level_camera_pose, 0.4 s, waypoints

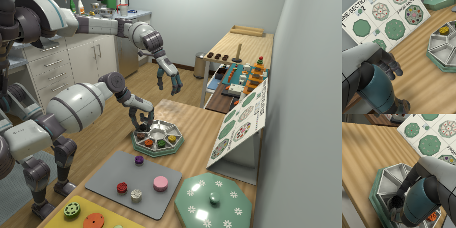R -101 591 801, 1 100 1, 99 -1 11, 17, tips 22 31 153, 23 82 155, 9 55 83. L 7 511 1014, 0 100 0, -84 -1 55, 59, tips 21 -18 153, 33 -98 154, 9 -98 154. Base. Camera 647, 3 55 84, 100 -5 0
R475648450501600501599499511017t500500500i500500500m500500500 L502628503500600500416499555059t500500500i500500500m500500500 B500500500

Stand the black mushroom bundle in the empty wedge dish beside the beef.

R475648450501600501599499511019t500499500i500501500 L502628503500600501416499555060
